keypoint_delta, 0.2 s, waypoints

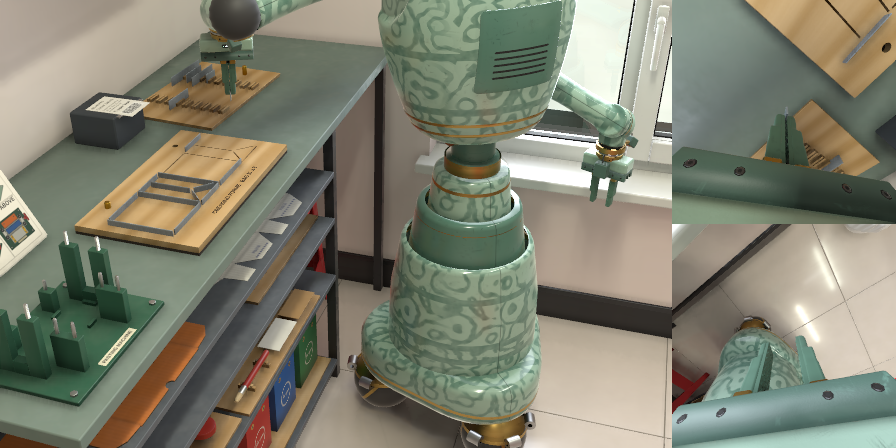R 640 1103 1912, -1 100 0, 78 1 -62, 30. L -244 755 1817, -1 100 3, -100 0 -10, 1. Base. Camera 1652, -1 52 85, 100 2 0

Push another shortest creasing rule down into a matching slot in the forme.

R500500500 L508503443505500497495499500 B500500500
